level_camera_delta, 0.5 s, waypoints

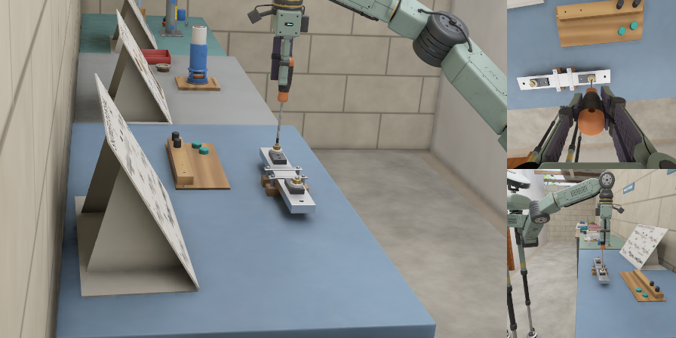R 93 447 1826, -1 100 0, -9 0 100, 30. Base. Camera 681, 2 35 94, 100 -7 0

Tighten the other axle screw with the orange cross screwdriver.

R500502501500633499470 B500500500
